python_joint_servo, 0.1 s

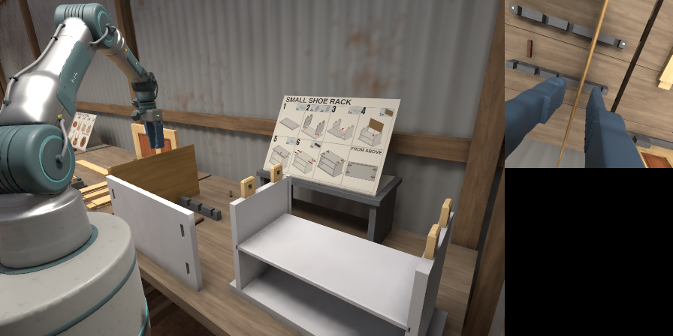R joints -21 47 73 -1 61 41, 660 232 1072, 0 -1 -100, 35 94 -1, 30. Torso joints 296. Base. Camera -284 -555 1361, 88 34 -33, 34 -94 -5
arm.servo_j([-0.358, 0.812, 1.269, -0.015, 1.062, 0.720])
arm.gripper.move(0.030)
torso.move(0.296)
base.move(0.000, 0.000, 0.000)

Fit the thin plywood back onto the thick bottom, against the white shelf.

arm.servo_j([-0.356, 0.811, 1.294, -0.015, 1.038, 0.718])
